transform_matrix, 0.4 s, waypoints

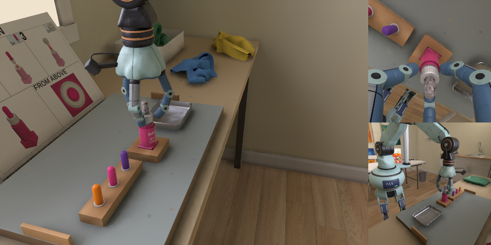R 554 216 119, -1 0 -100, 35 -94 0, 35, tips 0 -26 146, 22 13 146, -22 13 146. Base. Camera 185 643 417, 47 -73 -50, -85 -53 -2
matrix: 0.938 0.348 -0.009 0.554 0.348 -0.938 0.000 0.216 -0.008 -0.003 -1.000 0.119; gripper: 0.035; thumb: 0.000 -0.026 0.146; index: 0.022 0.013 0.146; middle: -0.022 0.013 0.146
base: 0.000 0.000 0.000

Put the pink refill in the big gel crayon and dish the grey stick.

matrix: 0.884 -0.467 -0.007 0.554 -0.467 -0.884 0.001 0.216 -0.006 0.003 -1.000 0.118; gripper: 0.036; index: 0.022 0.012 0.146; middle: -0.021 0.012 0.146
